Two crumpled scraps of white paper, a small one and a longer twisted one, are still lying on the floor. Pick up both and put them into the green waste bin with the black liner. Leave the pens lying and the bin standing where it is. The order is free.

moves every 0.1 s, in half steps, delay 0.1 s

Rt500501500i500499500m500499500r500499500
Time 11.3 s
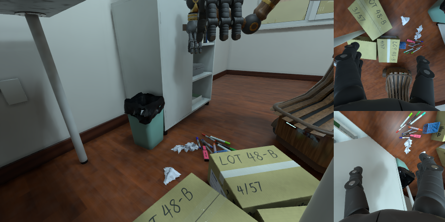C525 R537510481500600500510500401126t500425645i523574647m500574647r477574647e617481487 L525496343500600500490500599126t500576645i523426647m500426647r477426647e606467347

R495508485t500509500i500491500m500491500r500491500
R489522458500502500500t500512500i500488500m500488500r500488500
R483534434500504500500t500511500i500489500m500489500r500489500
R477540421500504500500t500509499i500490499m500490499r500490499
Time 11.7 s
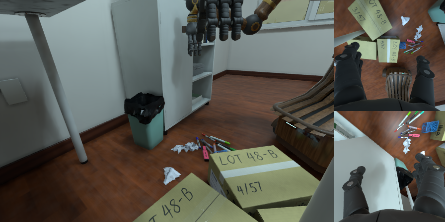C525 R535514475500600500509500400112t500434646i523564647m500564647r477564647e617482483 L525496343500600500490500599126t500576645i523426647m500426647r477426647e606467347

R475544414500504500500t500507499i500496499m500496499r500496499
R475546412500504500500i500496500m500496500r500496500
R475544412500504502500t500500501i500498500m500498500r500498500
R475544412500504502500t500512502i500490501m500490501r500490501
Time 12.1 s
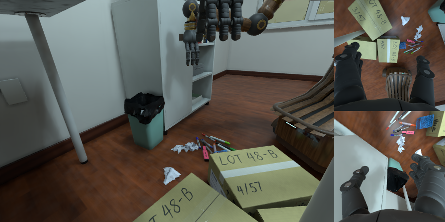C525 R530524456501600500506500400098t500441645i523557647m500557647r477557647e613484465 L525496343500600500490500599126t500576645i523426647m500426647r477426647e606467347

R475546414500504500500t500501500i500499500m500499500r500499500
R475544414500504500500t500512500i500494500m500494500r500494500
R478540419500504502500t500497499i500504500m500504500r500504500
R481536430500504502500t500497499
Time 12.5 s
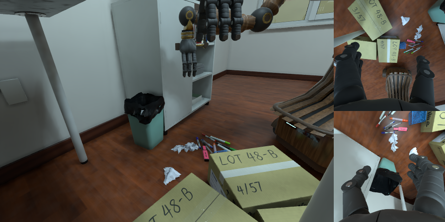C525 R524534437501600500503500400087t500447646i523552647m500552647r477552647e609480450 L525496343500600500490500599126t500576645i523426647m500426647r477426647e606467347

R486524454i500504500m500504500r500504500
hold
R499500498
hold
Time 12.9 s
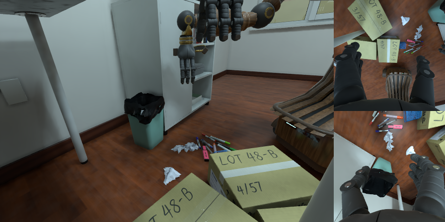C525 R522538429500600500501500400094t500443645i523555647m500555647r477555647e606477444 L525496343500600500490500599126t500576645i523426647m500426647r477426647e606467347

hold
hold
R500506500e502508500 L500506500e500508500
R500514500e502516500 L500514500e500516500
R500522500e502524500 L502522500e500524500
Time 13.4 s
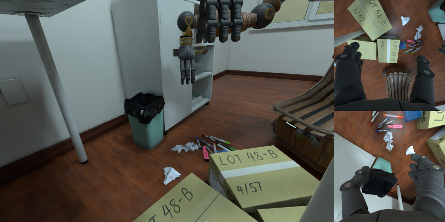C525 R522539429500600500501500400095t500443645i523555647m500555647r477555647e606478444 L525497343500600500490500599126t500576645i523426647m500426647r477426647e605467347

R500526500e502530500 L502526500e500530500
R502534500e502536500 L500534500e500536500
R500540500e502540500 L500540500e500540500
R500546500e500542500 L500546500e502544500
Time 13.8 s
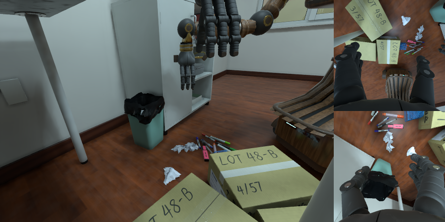C525 R522546429500600500501500400095t500443645i523555647m500555647r477555647e606484444 L525504343500600500490500599126t500576645i523426647m500426647r477426647e606474347

R500552500e500542500 L500552500e502546500
R500548500e500542500 L500548500e502544500
R500540500e500542500 L502540500e500542500
R500540500e502542500 L500540500e500542500
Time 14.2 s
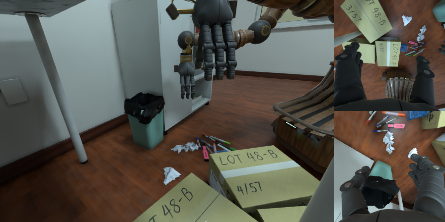C525 R522557430500600500501500400095t500443645i523555647m500555647r477555647e606493444 L525515344500600500490500600126t500576645i523426647m500426647r477426647e606484347

R500542500e500542498 L500542498e500542498
R500542500e500542498 L500542498e500542498
R500538500e500542498 L500538500e500542500
R500538500e500542498 L500538500e500542500
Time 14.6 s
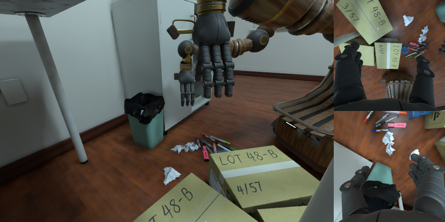C525 R522566429500600500501500400095t500443645i523555647m500555647r477555647e606502444 L525524343500600500490500599126t500576645i523426647m500426647r477426647e606493347

R500542500e500542500 L500540500e500542500
R500540500e502542500 L500540502e500542500
R500540500e502542500 L501542502e500542502
R500540500e502542500 L502540500e500542500
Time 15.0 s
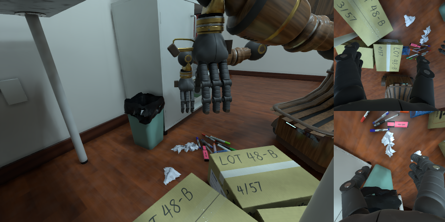C525 R522575429500600500501500400095t500443645i523555647m500555647r477555647e606512444 L525533344500600500490500599126t500576645i523426647m500426647r477426647e606502347

R500542500e502542500 L500542500e500542500
R500540500e502542500 L500540500e500542500
R500538500e502542500 L500538500e500540500
R500540500e502542500 L500540500e500542500
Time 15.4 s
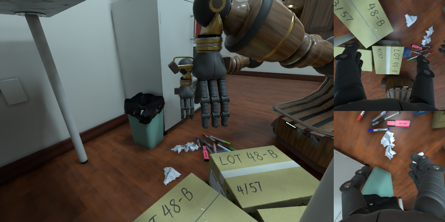C525 R522585429500600500501500400095t500443645i523555647m500555647r477555647e606521444 L525543343500600500490500599126t500576645i523426647m500426647r477426647e606511347

R502544500e500542500 L500544500e500542500
R500542500e500542500 L500542500e500542500
R500540500e500542500 L500540500e500542500
R500538500e500542500 L500538500e500542500
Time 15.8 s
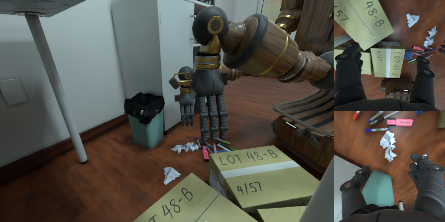C525 R522594429500600500501500400095t500443645i523555647m500555647r477555647e606530444 L525552344500600500490500599126t500576645i523426647m500426647r477426647e606521347

R500540500e502542500 L500540500e500542500
R500540500e500542500 L500540500e500542500
R500544500e500542500 L500542500e500542500
R500542500e500542500 L500540500e500542500
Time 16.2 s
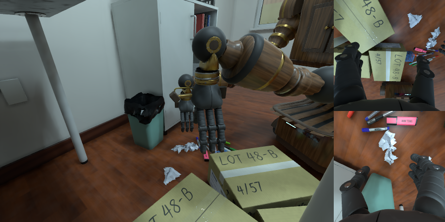C525 R522603429500600500501500400095t500443645i523555647m500555647r477555647e606540444 L525561344500600500490500599126t500576645i523426647m500426647r477426647e606530347

R500540500e502542500 L502542500e500542500
R500538500e502542500 L502540500e500542500
R500542500e500542500 L500542500e500542500
R500542500e500542500 L500540500e500542500
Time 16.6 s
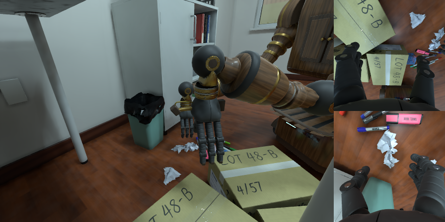C525 R522612429500600500501500400095t500443645i523555647m500555647r477555647e606549444 L525570344500600500490500599126t500576645i523426647m500426647r477426647e606539347

R500540500e502542500 L500540500e500542500
R500536500e502542500 L500538500e500540500
R500534500e502542500 L500534500e498540500
R500530500e502542499 L500528500e498538500
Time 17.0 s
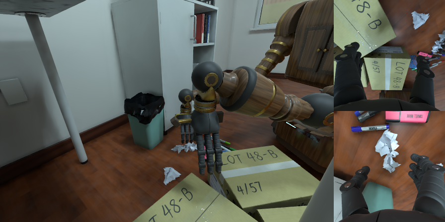C525 R522621429500600500501500400095t500443645i523555647m500555647r477555647e606558444 L525579344500600500490500599126t500576645i523426647m500426647r477426647e606548347

R500522500e502532499 L500522500e498528500
R500514500e500518500 L500514500e500516500
R500506500 L500506500
hold
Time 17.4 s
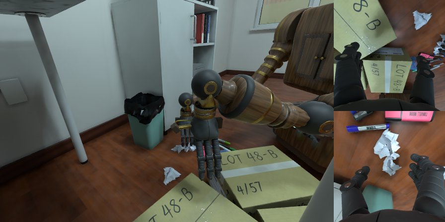C525 R522626429500600500501500400095t500443645i523555647m500555647r477555647e606565444 L525583344500600500490500599126t500576645i523426647m500426647r477426647e605554347

hold
hold
R500528500t500506500i500496500m500496500r500496500
R502554500
R501560502i500496500m500496500r500496500
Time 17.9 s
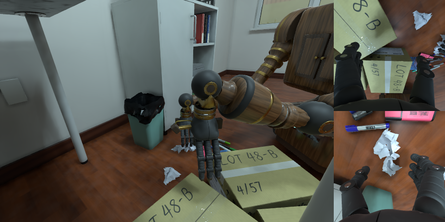C525 R522628429500600500501500400093t500444645i523555647m500555647r477555647e606565444 L525583344500600500490500599126t500576645i523426647m500426647r477426647e605555347

R500552502i500496500m500496500r500496500
R502540500i500496500m500496500r500496500
R502528500i500496500m500496500r500496500
R500512500t500502500i500496500m500496500r500496500
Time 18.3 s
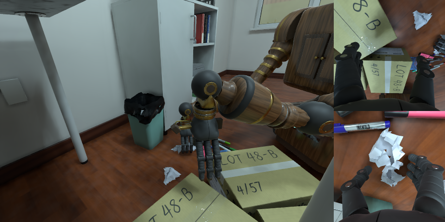C525 R522640430501600500501500400084t500448645i523550647m500550647r477550647e605564445 L525584344500600500490500599126t500576645i523426647m500426647r477426647e605555347

R498502500t500503500i500496500m500496500r500496500
Rt500504500i500496500m500496500r500496500
Rt500504500i500495500m500495500r500495500
Rt500504500i500495500m500495500r500495500
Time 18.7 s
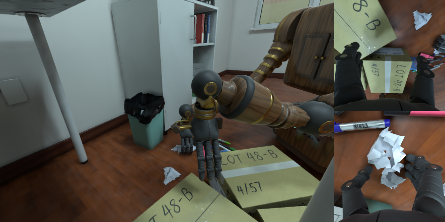C525 R522641430500600500501500400077t500451645i523545647m500545647r477546647e604563445 L525584344500600500490500599126t500576645i523426647m500426647r477426647e605555347

Ri500495500m500495500r500495500
Rt500503500i500495500m500495500r500495500
Rt500503500i500495500m500495500r500495500
Rt500504500i500495500m500495500r500495500
Rt500504500i500495500m500495500r500495500
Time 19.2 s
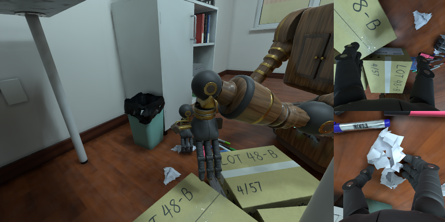C525 R522641430500600500501500400064t500456645i523537647m500537647r477537647e604563445 L525584344500600500490500599126t500576645i523426647m500426647r477426647e605555347

Rt500505500i500495500m500495500r500495500
Rt500505500i500495500m500495500r500495500
Rt500505500i500495500m500495500r500495500
Rt500505500i500495500m500494500r500494500
Rt500505500i500494500m500494500r500494500
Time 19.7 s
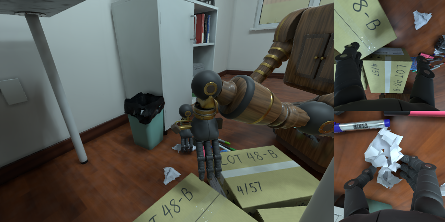C525 R522641430500600500501500400054t500460645i523532647m500532647r477532647e604563445 L525584344500600500490500599126t500576645i523426647m500426647r477426647e605555347

Rt500505500i500494500m500494500r500494500
Rt500505500i500494500m500494500r500494500
Rt500505500i500494500m500494500r500494500
Rt500505500i500494500m500494500r500494500
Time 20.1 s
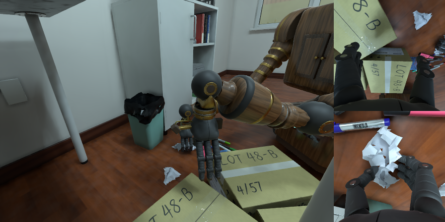C525 R522641430500600500501500400043t500465645i523525647m500526647r477526647e604563445 L525584344500600500490500599126t500576645i523426647m500426647r477426647e605555347

Rt500506500i500494500m500494500r500494500
Rt500506500i500494500m500493500r500494500
Rt500506500i500494500m500493499r500494500
Rt500506500i500494500m500492499r500494500
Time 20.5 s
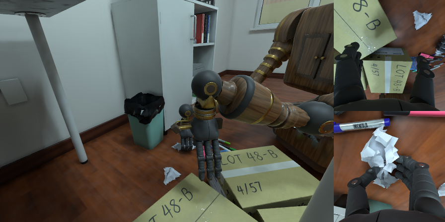C525 R522641429500600500501500400035t500470645i523519647m500522648r477519647e604563445 L525584344500600500490500599126t500576645i523426647m500426647r477426647e605555347

Rt500506500i500494500m500492499r500494500
Rt500506499i500494499r500494499
Rt500507499i500494499m500492499r500494499
Ri500494500m500492499r500494500
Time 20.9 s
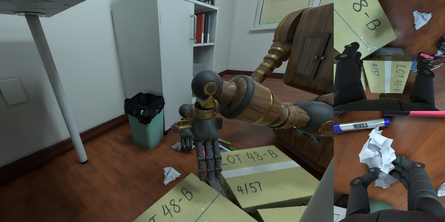C525 R522641430500600500501500400026t500474646i523513647m500518648r477513647e604563445 L525584344500600500490500599126t500576645i523426647m500426647r477426647e605555347

Rt500506500i500494500m500493499
Rt500506500i500494500m500493499r500495500
Rt500506499i500494499m500493499r500494499
Rt500507499i500494499
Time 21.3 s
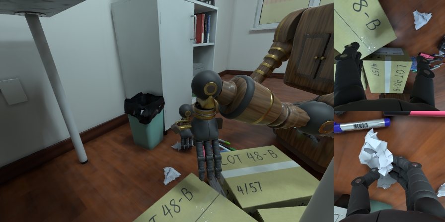C525 R522641430500600500501500400017t500478646i523507647m500512647r477507647e604563445 L525584344500600500490500599126t500576645i523426647m500426647r477426647e605555347

Rt500507499m500493499r500495500
Rt500502499i500496500m500493499r500496500
R500498500m500493499
R500482500m500493499
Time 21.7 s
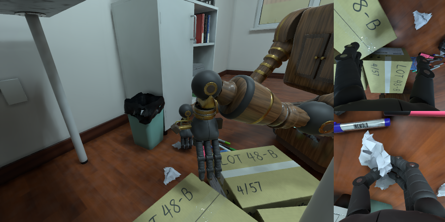C525 R522641430500600500501500400011t500480646i523502647m500508648r477503647e604563445 L525584344500600500490500599126t500576645i523426647m500426647r477426647e605555347

R500460500t500504499m500498499
R498434500t500509497i500497498m500496497r500497498
R500420500t500514495i500495497m500494496r500495497
R500424500t500515494i500494496m500492496r500494497
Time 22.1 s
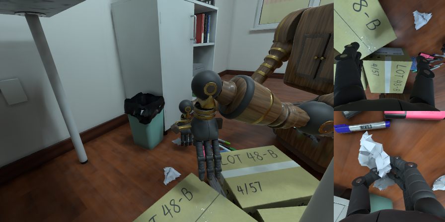C525 R522633430500600500501500400009t500480645i523500647m500506647r477501646e606565444 L525584344500600500490500599126t500576645i523426647m500426647r477426647e605555347

R500442500
R500468500
Ri500497499
hold
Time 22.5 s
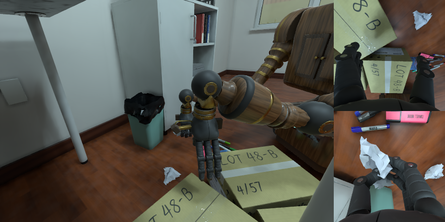C525 R522621430500600500501500400000t500486643i523497644m500504646r477496644e607565444 L525584344500600500490500599126t500576645i523426647m500426647r477426647e605555347

Rt500508497m500494498
hold
hold
Ri500497499r500498499
R498492500
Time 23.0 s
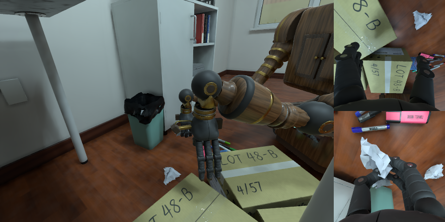C525 R522621430500600500501500400000t500487643i523496644m500504646r477496644e607565444 L525584344500600500490500599126t500576645i523426647m500426647r477426647e605555347

R494468501501502504500m500493497
R489442502500502508500t500508497
R485420503498502510500
R481406502500502510500
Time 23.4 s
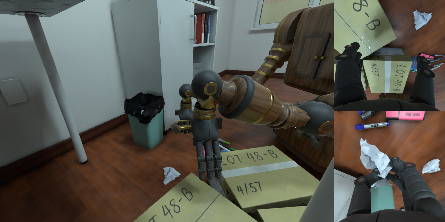C525 R520612430496600500500500400000t500488643i523496645m500504646r477496644e607565443 L525584344500600500490500599126t500576645i523426647m500426647r477426647e605555347

R480400499499504512500
R480400497501504515500
R479398495500504516500
R475402494500506516500
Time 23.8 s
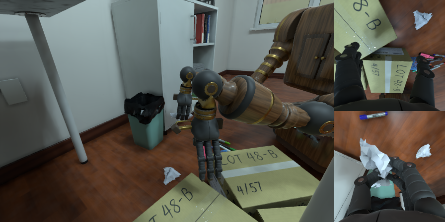C525 R516590429486599500498499400000t500488643i523496645m500504646r477495644e604562442 L525583343500600500490500599126t500576645i523426647m500426647r477426647e606555347

R469406499502506517500 L498500501
R460410503502504517500
R446420510502504517500
R432432519502504517500
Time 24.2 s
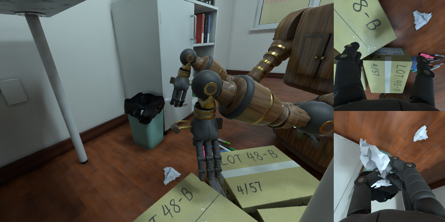C525 R508570430473596501494500400000t500488643i523496645m500504646r477495644e599557439 L525584343500600500490500599126t500576645i523426647m500426647r477426647e606554347

R422446527505504515500
R417458532505504514500
R414470535505502514500
R411478539507502514500
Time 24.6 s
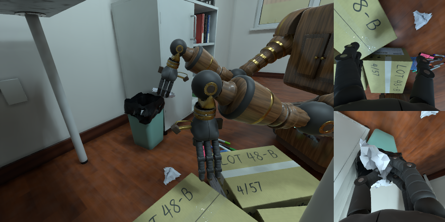C525 R490559436463593505491502400000t500488643i523496645m500504646r477495644e588545443 L525584343500600500490500599126t500576645i523426647m500426647r477426647e605555347

R411490539507502514500
R413506537505502514500
R429540531504502509500
R448566521
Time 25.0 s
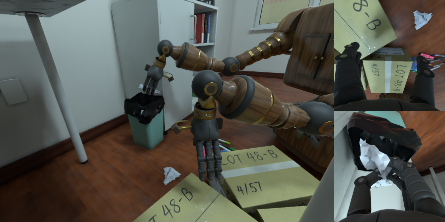C525 R471558444455589510489506401000t500488643i523496645m500504646r477495644e580531448 L525584343500600500490500599126t500576645i523426647m500426647r477426647e606555347

R471570510
R486554505
R495530503
hold
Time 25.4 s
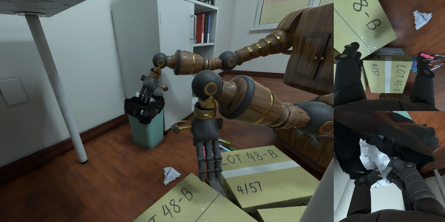C525 R465571446455589511489506401000t500488643i523496645m500504646r477495644e577524450 L525584343500600500490500599126t500576645i523426647m500426647r477426647e606555347

hold
Rt500507497i500499499m500494498r500499500
Rt500500499i500509501m500503499r500509502
Rt500486501i500525503m500518501r500522503
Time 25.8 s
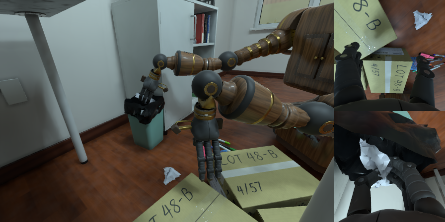C525 R465572446454588511489506401000t500488643i523496645m500504646r477496644e577524450 L525584343500600500490500599126t500576645i523426647m500426647r477426647e606555347

Rt500478502i500529502m500521500r500534502
Rt500479502i500529501m500525501
Ri500519500r500520500
hold
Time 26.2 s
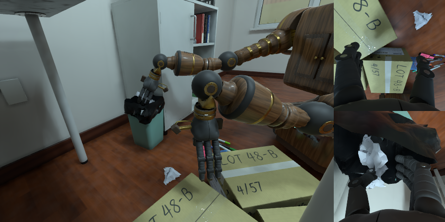C525 R465572446454588511489506401039t500470645i523525647m500526647r477526647e577524450 L525584343500600500490500599126t500576645i523426647m500426647r477426647e606555347

hold
hold
hold
R500498500
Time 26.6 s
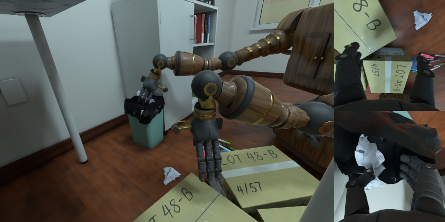C525 R465572446455588511489506401049t500466645i523532647m500533647r477532647e577525450 L525584343500600500490500599126t500576645i523426647m500426647r477426647e605555347

L500498500
hold
R500498498
hold
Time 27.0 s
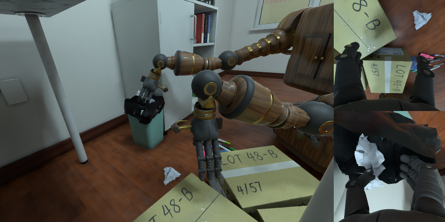C525 R465572446454588511489506401050t500465645i523532647m500533647r477533647e577524450 L525584344500600500490500599126t500576645i523426647m500426647r477426647e606555347

R500496498500500502500t500495500i500505500m500505500r500505500
R499482494499500504500t500487500i500514500m500513500r500514500
R500470490501500506500t500479500i500521500m500521500r500521500
R499462487500500508500t500475500i500525500m500525500r500525500
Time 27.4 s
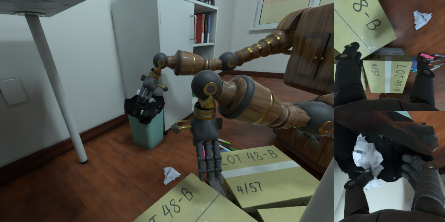C525 R465569445453587510489506401063t500459645i523540647m500540647r477540647e577525449 L525584343500600500490500599126t500576645i523426647m500426647r477426647e605555347

R501466488498500508500t500471500i500528500m500528500r500527500
R499470485498500508500t500478500i500522499m500522499r500522499
R500480484501500506500t500486500r500514499
R500490484501500504500m500505499
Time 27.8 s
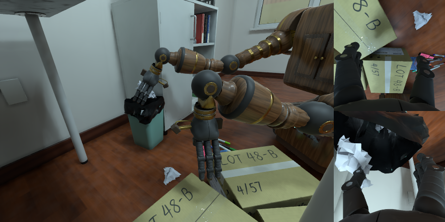C525 R464562442447585510489505401123t500430646i523571647m500571647r477571647e579529448 L525584344500600500490500599126t500576645i523426647m500426647r477426647e605555347

R500498484t500495499i500502500
R500500484500502502500t500497499
R500498482499500504500
R500500482
